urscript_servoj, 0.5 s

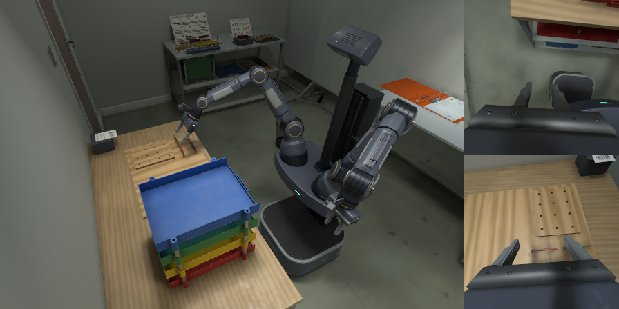R joints 20 27 -2 79 1 30 -29, 627 -430 131, 65 0 -76, -1 -100 0, 93. L joints 42 -14 14 115 -12 62 -25, 301 381 154, 14 0 -99, 0 -100 0, 40. Torso joints 366. Base. Camera 881 719 977, -34 -68 -65, -90 44 0
servoj([0.3538, 0.4695, -0.0286, 1.3818, 0.0118, 0.5184, -0.5048]) # right
rq_move(38) # right
servoj([0.7273, -0.2414, 0.2424, 2.0033, -0.2013, 1.0846, -0.4449]) # left
rq_move(163) # left
set_torso([0.366])
set_base([0.000, 0.000, 0.0000])

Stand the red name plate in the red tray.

servoj([0.3401, 0.4589, -0.0397, 1.3702, 0.0133, 0.5408, -0.5002]) # right
servoj([0.7246, -0.2509, 0.2453, 1.9823, -0.1967, 1.1149, -0.4467]) # left
set_torso([0.313])
set_base([0.000, 0.000, -0.0001])
